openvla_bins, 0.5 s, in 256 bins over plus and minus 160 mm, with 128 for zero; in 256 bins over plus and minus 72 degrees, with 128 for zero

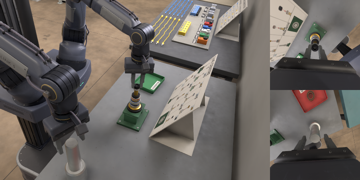R -190 156 632, -8 77 64, -71 41 -58, 64. L 9 -22 884, -8 77 64, -99 1 -13, 24. Base. Camera 747, 8 -77 -64

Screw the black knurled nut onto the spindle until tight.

125 159 154 128 128 128 148 128 128 128 120 208 194 0 128 128 128
